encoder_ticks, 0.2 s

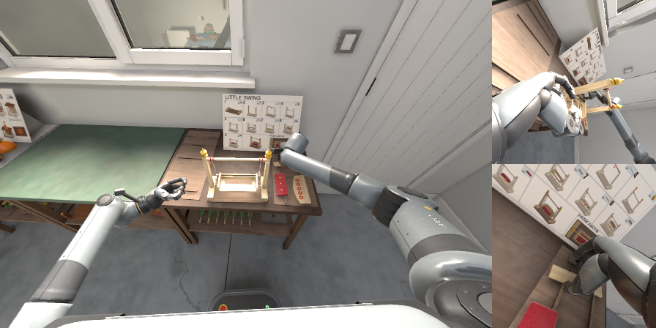R joints 46 42 -60 76 31 -52 60, 706 -211 809, 0 0 -100, 99 -10 0, 41, tips 17 18 124, 26 75 125, 6 75 124, -13 40 67. L joints -9 38 1 100 123 -57 24, 483 211 902, -7 -98 16, -93 12 34, 17, tips 17 -23 107, 26 -69 109, 6 -44 74, -13 -41 66. Torso joints 664. Base. Camera 129 -3 1418, 67 -3 -74, -4 -100 0
2567,2525,1365,2908,2397,1453,2732,41,17,18,124,26,75,125,6,75,124,-13,40,67,1941,2482,2063,3186,3446,1396,2324,17,17,-23,107,26,-69,109,6,-44,74,-13,-41,66,664,0,0,2048

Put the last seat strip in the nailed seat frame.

2569,2529,1368,2902,2407,1458,2721,41,17,18,124,26,75,125,6,75,124,-13,40,66,1941,2482,2063,3186,3446,1396,2324,17,17,-23,107,26,-69,109,6,-44,74,-13,-41,66,664,0,0,2048
